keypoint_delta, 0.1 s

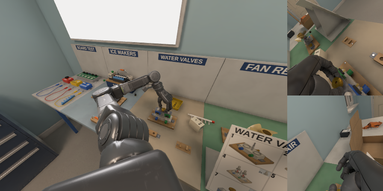R 552 244 146, 27 57 77, 94 0 -33, 19, tips 17 23 106, 17 71 108, 6 43 74, -10 40 66, -21 39 59. L 115 474 450, 0 100 0, -74 0 67, 18, tips 16 -31 124, 23 -64 125, 5 -64 125, -10 -40 58, -21 -40 53. Base. Head 72 38. Camera 578, -2 62 78, 100 4 0

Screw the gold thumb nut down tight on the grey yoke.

R501500500495501501504501498t500500500i500500500m500500500r500500500l501500499 L501500498522500497479500504t499477492i499511497m501512494r500499499l500500499 B500500500 E500500
